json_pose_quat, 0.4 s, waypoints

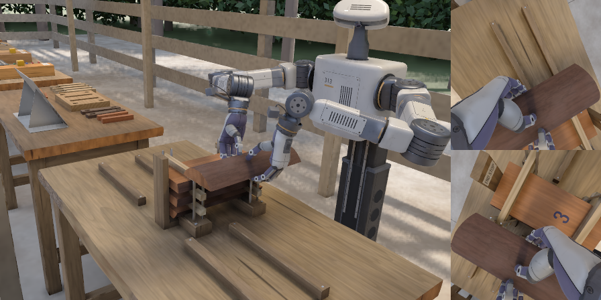R 603 17 235, 28 77 -57, 8 -61 -79, 44, tips 17 20 124, 20 81 125, 4 75 125, -12 73 122, -27 80 109. L 603 98 237, 28 -77 -57, -8 -61 79, 41, tips 16 -22 124, 21 -82 125, 4 -75 126, -13 -74 121, -27 -79 109. Base. Camera 1323 899 688, -57 -74 -35, -80 60 3
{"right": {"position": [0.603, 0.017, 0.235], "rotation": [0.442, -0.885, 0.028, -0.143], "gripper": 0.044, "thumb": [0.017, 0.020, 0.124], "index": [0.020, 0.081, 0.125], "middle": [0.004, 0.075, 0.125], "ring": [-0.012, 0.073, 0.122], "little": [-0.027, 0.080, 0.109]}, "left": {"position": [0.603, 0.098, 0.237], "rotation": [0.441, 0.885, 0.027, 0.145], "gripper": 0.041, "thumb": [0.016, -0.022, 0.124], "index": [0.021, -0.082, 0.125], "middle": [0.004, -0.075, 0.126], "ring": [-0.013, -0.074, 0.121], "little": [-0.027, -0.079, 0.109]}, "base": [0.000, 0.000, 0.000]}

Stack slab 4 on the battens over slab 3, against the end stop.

{"right": {"position": [0.591, -0.083, 0.252], "rotation": [0.427, -0.893, 0.024, -0.142], "gripper": 0.030, "thumb": [0.014, 0.049, 0.116], "index": [0.021, 0.060, 0.122], "middle": [0.004, 0.071, 0.123], "ring": [-0.012, 0.070, 0.120], "little": [-0.027, 0.076, 0.109]}, "left": {"position": [0.593, -0.004, 0.252], "rotation": [0.427, 0.892, 0.034, 0.147], "gripper": 0.026, "thumb": [0.015, -0.051, 0.115], "index": [0.021, -0.065, 0.123], "middle": [0.004, -0.063, 0.122], "ring": [-0.012, -0.072, 0.121], "little": [-0.027, -0.076, 0.109]}}
